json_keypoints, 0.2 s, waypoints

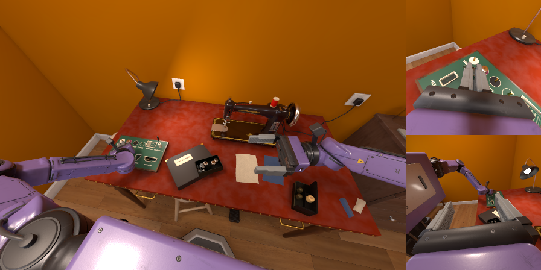R 382 -72 332, -21 97 -7, 98 22 1, 94. L 452 561 52, 60 68 -43, 75 -66 0, 9. Base. Camera 124 20 695, 61 16 -78, 26 -97 0
{"right": {"points": [407.7, -188.7, 340.5, 326.2, -84.1, 331.7, 437.5, -59.5, 332.5]}, "left": {"points": [380.2, 478.9, 102.8, 462.7, 551.1, 51.8, 441.0, 570.0, 51.8]}, "base": [0.0, 0.0, 0.000]}

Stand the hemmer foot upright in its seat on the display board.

{"left": {"points": [382.8, 485.1, 125.3, 456.7, 558.4, 64.9, 441.1, 570.9, 64.2]}, "base": [0.1, 0.0, 0.000]}
